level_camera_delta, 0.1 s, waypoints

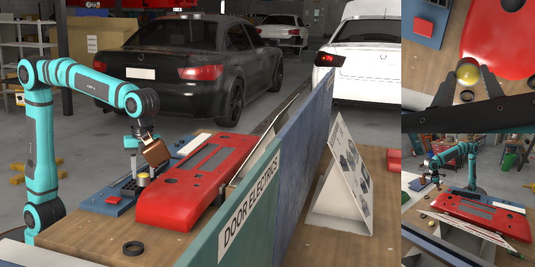R -169 484 1194, 0 100 -1, 98 1 22, 42. Camera 619, 1 28 96, 100 -2 0

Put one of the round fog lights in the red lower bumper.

R543500565500520499490
